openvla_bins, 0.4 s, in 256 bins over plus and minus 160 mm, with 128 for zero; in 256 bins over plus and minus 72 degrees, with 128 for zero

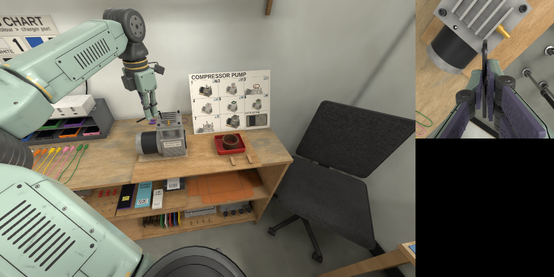R -198 -88 544, 0 74 67, 78 42 -46, 4. Base. Head -11 42. Camera 553, 0 -74 -67

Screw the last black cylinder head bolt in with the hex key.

168 119 139 127 65 70 0 128 128 128 128 128
